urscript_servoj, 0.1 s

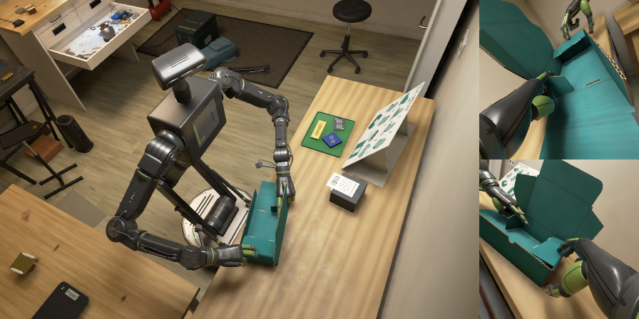R joints -19 61 14 108 102 -43 -36, 423 -347 926, 23 35 -91, 81 44 38, 75, tips 16 5 125, 25 95 124, 1 96 124, -10 41 66, -21 39 59. L joints 46 28 -73 100 44 -32 11, 458 -62 860, 17 -33 -93, -47 80 -37, 0, tips 20 -89 78, 36 -139 101, 6 -40 64, -10 -38 58, -22 -38 54. Torso joints 452. Base. Camera 751 -705 2138, -36 49 -79, 87 47 -11
servoj([-0.3285, 1.0644, 0.2456, 1.8785, 1.7744, -0.7530, -0.6198]) # right
rq_move(55) # right
set_thumb([0.016, 0.005, 0.125]) # right
set_index([0.025, 0.095, 0.124]) # right
set_middle([0.001, 0.096, 0.124]) # right
set_ring([-0.010, 0.041, 0.066]) # right
set_little([-0.021, 0.039, 0.059]) # right
servoj([0.8021, 0.4973, -1.2702, 1.7391, 0.7611, -0.5502, 0.1848]) # left
rq_move(255) # left
set_thumb([0.020, -0.089, 0.078]) # left
set_index([0.036, -0.139, 0.101]) # left
set_middle([0.006, -0.040, 0.064]) # left
set_ring([-0.010, -0.038, 0.058]) # left
set_little([-0.022, -0.038, 0.054]) # left
set_torso([0.452])
set_base([0.000, 0.000, 0.0000])

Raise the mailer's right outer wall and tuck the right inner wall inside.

servoj([-0.2085, 1.0646, 0.1677, 1.7808, 1.8726, -0.8869, -0.7711]) # right
rq_move(54) # right
set_thumb([0.016, 0.004, 0.124]) # right
set_middle([0.004, 0.096, 0.125]) # right
set_little([-0.022, 0.040, 0.059]) # right
servoj([0.8037, 0.4917, -1.2814, 1.7271, 0.7607, -0.5631, 0.1788]) # left
set_thumb([0.019, -0.089, 0.077]) # left
set_index([0.037, -0.133, 0.107]) # left
set_base([0.000, 0.000, -0.0001])
